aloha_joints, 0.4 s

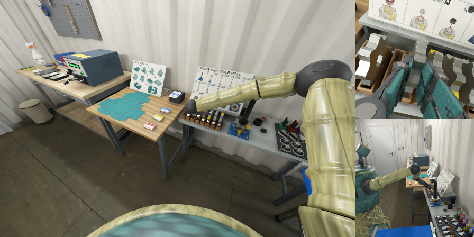R joints 112 22 52 104 51 72 117, 876 -80 75, 72 -29 -63, -37 -93 0, 18. Torso joints 555. Base. Camera 137 8 613, 76 8 -65, 11 -99 0
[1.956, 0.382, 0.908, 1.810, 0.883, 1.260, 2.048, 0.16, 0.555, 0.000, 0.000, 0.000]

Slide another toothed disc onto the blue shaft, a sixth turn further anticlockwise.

[2.126, 0.407, 0.915, 1.857, 1.000, 1.308, 1.874, 0.00, 0.556, 0.000, 0.000, 0.000]
